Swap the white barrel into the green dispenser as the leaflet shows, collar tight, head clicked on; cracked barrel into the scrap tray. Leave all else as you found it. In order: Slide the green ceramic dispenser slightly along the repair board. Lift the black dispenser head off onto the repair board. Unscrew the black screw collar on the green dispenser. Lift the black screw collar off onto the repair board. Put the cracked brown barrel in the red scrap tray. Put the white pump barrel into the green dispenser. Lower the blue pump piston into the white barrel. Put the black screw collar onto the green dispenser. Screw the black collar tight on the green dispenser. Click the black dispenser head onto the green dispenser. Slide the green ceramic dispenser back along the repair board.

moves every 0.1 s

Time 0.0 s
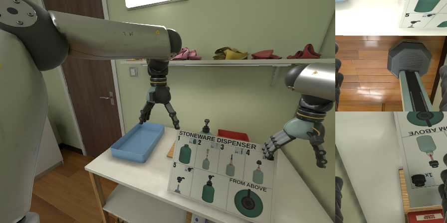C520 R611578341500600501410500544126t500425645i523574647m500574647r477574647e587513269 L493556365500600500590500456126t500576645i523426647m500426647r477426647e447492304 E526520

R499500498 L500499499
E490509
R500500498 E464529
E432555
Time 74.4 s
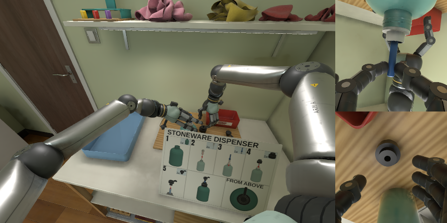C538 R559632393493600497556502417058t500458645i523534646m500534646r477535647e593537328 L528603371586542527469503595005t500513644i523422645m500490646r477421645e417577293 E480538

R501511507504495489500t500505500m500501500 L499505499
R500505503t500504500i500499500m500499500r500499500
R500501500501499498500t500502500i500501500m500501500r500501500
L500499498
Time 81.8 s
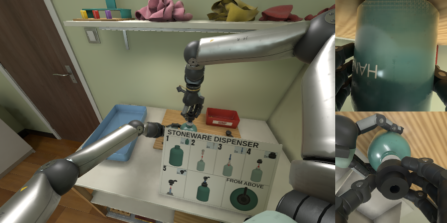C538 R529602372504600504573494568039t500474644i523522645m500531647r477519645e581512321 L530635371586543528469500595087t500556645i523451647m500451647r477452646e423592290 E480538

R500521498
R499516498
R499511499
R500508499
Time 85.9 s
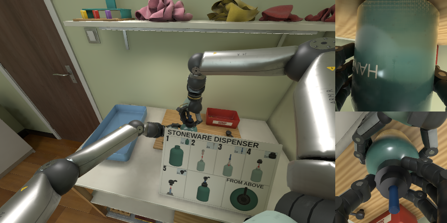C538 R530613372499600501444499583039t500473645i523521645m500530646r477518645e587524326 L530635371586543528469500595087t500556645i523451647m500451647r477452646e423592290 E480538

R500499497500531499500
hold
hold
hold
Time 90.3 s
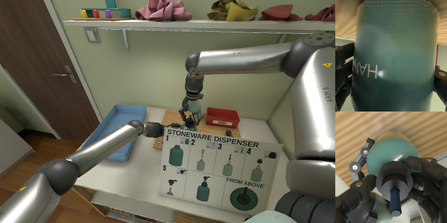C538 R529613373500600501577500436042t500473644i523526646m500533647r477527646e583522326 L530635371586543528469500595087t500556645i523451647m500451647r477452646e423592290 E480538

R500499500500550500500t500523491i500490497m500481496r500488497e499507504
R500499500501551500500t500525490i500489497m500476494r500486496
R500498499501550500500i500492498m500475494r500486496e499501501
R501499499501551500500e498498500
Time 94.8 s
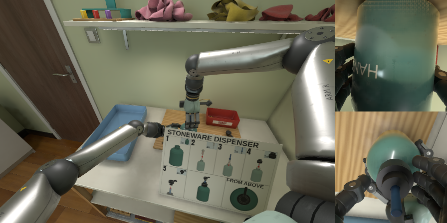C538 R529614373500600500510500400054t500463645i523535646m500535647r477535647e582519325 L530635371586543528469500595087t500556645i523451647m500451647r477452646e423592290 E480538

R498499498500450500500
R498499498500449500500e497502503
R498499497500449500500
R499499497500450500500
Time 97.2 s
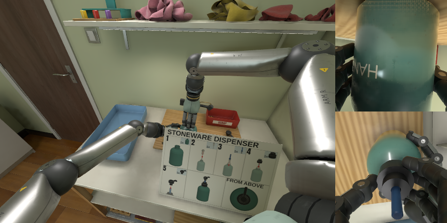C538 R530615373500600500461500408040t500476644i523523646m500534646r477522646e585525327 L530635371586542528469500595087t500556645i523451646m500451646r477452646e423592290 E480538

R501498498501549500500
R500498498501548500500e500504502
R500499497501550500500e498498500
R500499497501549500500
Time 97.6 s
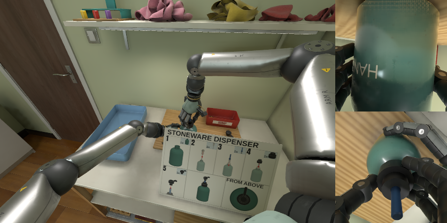C538 R530615373500600500409500458040t500476644i523523646m500534646r477521646e585525327 L530635371586542528469500595087t500556645i523451646m500451646r477452646e422592290 E480538

R499498497501549500500e499503502
R499499497500549500500e497499501
R499499497500547500500e496496500
R499498498501535499500
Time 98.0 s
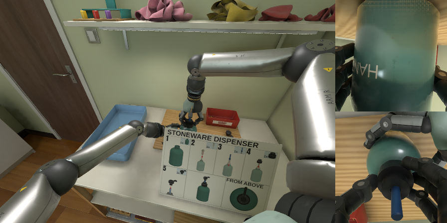C538 R530615372500600500405500530040t500476644i523522646m500534646r477521646e586525326 L530635372586542528469500595087t500556645i523451646m500451646r477452646e423592290 E480538

R499498499501520499500
R499498499500514500500
R499498499500513500500
R499499499500513499500
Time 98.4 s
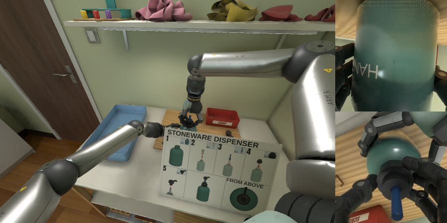C538 R530615372500600500415500553040t500476644i523522646m500533646r477521646e586526327 L530635372586542528469501595087t500556645i523451646m500451646r477452646e423592290 E480538

R499498498500513499500
R499498499500513500500
R499498499501513500500e496496500
R500498499501514499500e495491498
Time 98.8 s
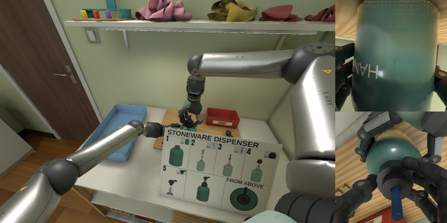C538 R530615371500600500427500569040t500476644i523522646m500534646r477521646e586526327 L530635371586542528469501595087t500556645i523451646m500451646r477452646e423592290 E480538

R499498499500513499500
R499498499500510500500
R500499499500498500500 L500499499500500500500
hold
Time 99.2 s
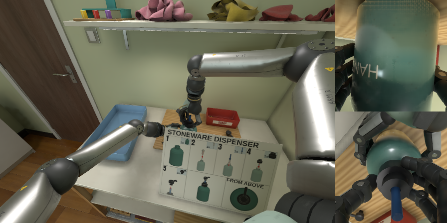C538 R530615371500600501433499574040t500475644i523522646m500534646r477522646e586525326 L530635371587543526471501596087t500556645i523451646m500451646r477452646e423591290 E480538

hold
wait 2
Rt500524490i500492497m500482496r500492497
Rt500514497i500499501m500490500r500500501
Rt500495505i500527505m500505503r500527505
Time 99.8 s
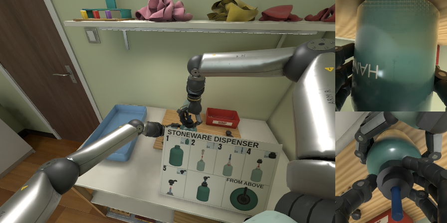C538 R530615371500600501432500573042t500475645i523524647m500534647r477523647e586525326 L530635372587543526470501596087t500556645i523451646m500451646r477452646e423591290 E480538

Rt500467506i500556499m500524503r500556499
Rt500454501i500568487m500538499r500569486
Rt500458497i500550483
Rr500526486
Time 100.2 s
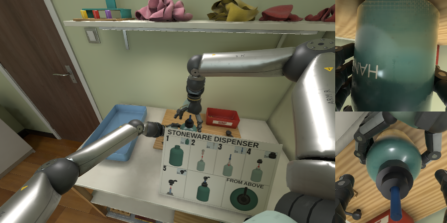C538 R530615371500600500433500574117t500435648i523591638m500570648r477590638e586525326 L530635371586543527470501595087t500556645i523451646m500451646r477452646e423592290 E480538

Rt500487496i500513491m500507498r500513491
Rt500493498i500510492r500509493
Rt500494498i500507494r500507494
R500497498t500499499i500503497m500499500
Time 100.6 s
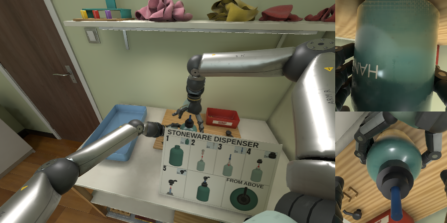C538 R530615371500600500433500574126t500425645i523601630m500573647r477601630e586525326 L530635372586543527470501595087t500556645i523451646m500451646r477452646e423592290 E480538

R503489498t500505499m500495500
R509481498501498500500t500509500m500492500
R523482497503495501500t500510500m500490500
R536489497504493501500t500510500m500489500
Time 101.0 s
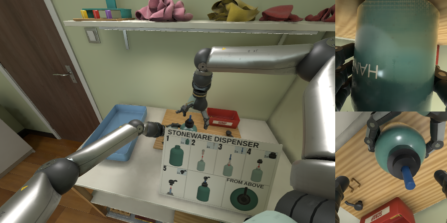C538 R535609371499600502430498571114t500433646i523599632m500565647r477602629e592523323 L530635371586542527470501595087t500556645i523451646m500451646r477452647e424592290 E480538

R544496498505491502500t500508499m500489499e538507480
R545501499505491502500t500506499m500489499e539511478
R544505500505490501500t500505500m500489500e536515479
R544508502504490501500t500506500m500490500e531518481
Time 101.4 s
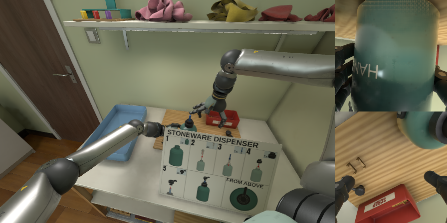C538 R557610371495599510420490559090t500442645i523599632m500550646r477602629e609528313 L529635372586543527470501595087t500556645i523451646m500451646r477452647e423592290 E480538

R542512505502490500500t500507500m500489500
R540516507500489499500t500509500m500489500
R538519509499489498500t500509499m500488500
R536521510498489497500t500509499m500488500
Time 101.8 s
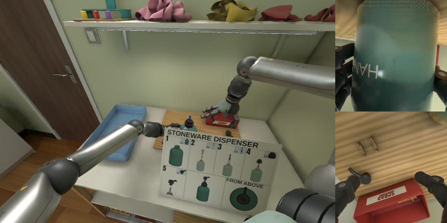C538 R575618375495599509411491545068t500451645i523599632m500537646r477602629e617536308 L529635372586543527470501595087t500556645i523451646m500451646r477452647e423592290 E480538

R535524512497489497500t500509500m500495500
R532525513497489497500t500509500m500495500
R531525513497489496500t500509500m500497500
R531524512497489496500t500510500e490512514
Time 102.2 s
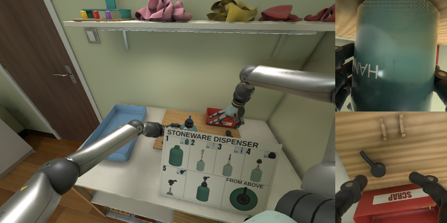C538 R589630381498600503404498529053t500460645i523599632m500531647r477602629e615539311 L529635372586543527470501595087t500556645i523451646m500451646r477452647e423592290 E480538

R525518509498491498500t500503500m500499500e491513513
R519514506498493498500t500507499i500502498m500487497r500499501
R509506503t500501500i500503497m500499500r500500501
Rt500504500
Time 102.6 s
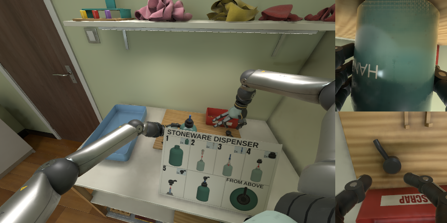C538 R596635384500600500402500521041t500465644i523598633m500524645r477602629e612542315 L529635371586543527470501595087t500556645i523451646m500451646r477452647e423592290 E480538

Rt500503500i500503498
hold
R500501499t500502500i500504496
R500512499
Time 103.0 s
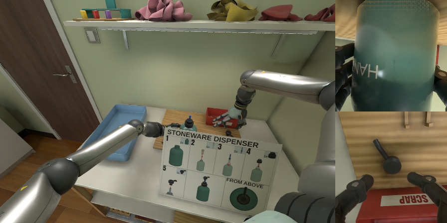C538 R596636384500600500402500521043t500468645i523601630m500529646r477602629e613542315 L529635372586543527470501595087t500556645i523451646m500451646r477452647e423592290 E480538

R500522499i500502498e498514505
R500524499e498515505
R501520498e498512504
R500512498e498508503
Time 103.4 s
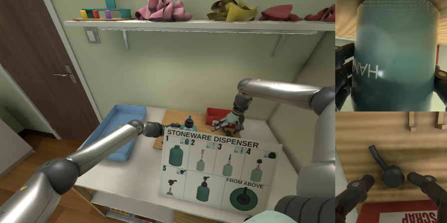C538 R597645384501600500402501521043t500468645i523603629m500529646r477602629e612547316 L529635371586543527470501595087t500556645i523451646m500451646r477452647e423592290 E480538

Re499506502
hold
hold
R499500499t500501500m500499500
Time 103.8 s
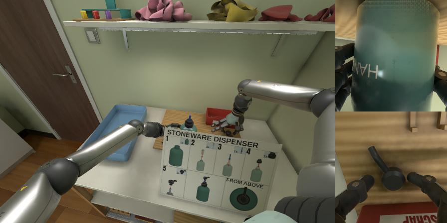C538 R597646384501600500402501522043t500468645i523603629m500529646r477602629e613549316 L529635372586543527470501595087t500556645i523451646m500451646r477452647e423592290 E480538

R499501499t500505500m500495500
Rt500508500m500492500
Rt500511500m500489500
Rt500511500m500489500
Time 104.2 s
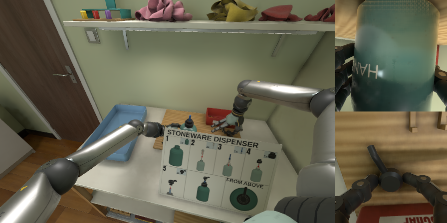C538 R597647384501600500402501522028t500476645i523603629m500522647r477602629e613549316 L529635372586543527470501595087t500556645i523451646m500451646r477452647e423592290 E480538

R499497498t500501500m500497499
R498488498501501501500t500509497i500496503m500483493r500498502
R496476497503504502500t500518492i500494505m500469484r500495505
R490463493506507504500t500524489i500494505m500465481r500494505
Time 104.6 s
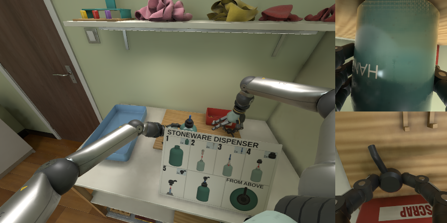C538 R595640383499600503403498525025t500477645i523599632m500520646r477599632e615548314 L529635371586543527470501595087t500556645i523451646m500451646r477452647e423592290 E480538

R483455489507510505500i500494505m500466482r500493505
R475452486506511505500t500525490i500494505m500464482r500494505
R469455485503511504500t500524490i500493505r500493505e506489490
R465456485502512503500i500493504r500493504e499484497
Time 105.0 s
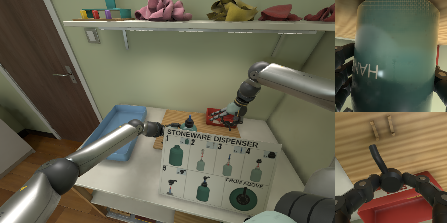C538 R584620378493599512409488540025t500478644i523591638m500520646r477592638e622546305 L529635372586542527470501595087t500556645i523451646m500451646r477452647e423592290 E480538

R465457485501511503500i500493504m500464481r500495503e495478500
R466458484500511503500i500493504e493470499
R465457483500511503500i500493504e490467500
R463461485500511502500i500493504e485468504
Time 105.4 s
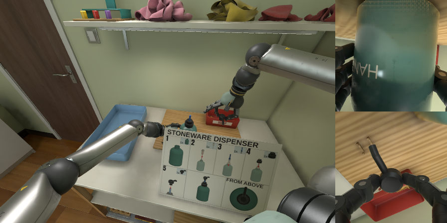C538 R569602372491598515418484555025t500478644i523583643m500520646r477584643e620535304 L529635372586543527470501595087t500556645i523451646m500451646r477452647e423592290 E480538

R458463488499512501500i500494503e478466509
R452469493496513500500e466463516
R448476497494513499500e454458520
R447485502493512497500e444462523
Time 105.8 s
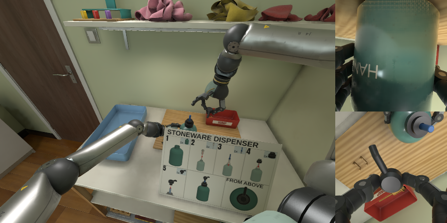C538 R548590370495599510430489570025t500478644i523579645m500520646r477584643e606518310 L529635372586543527470501595087t500556645i523451646m500451646r477452647e423592290 E480538

R448491505492511497500e436467523
R454496505493509497500e441478519
R465497504495507497500e453489516
R480498502497504499500
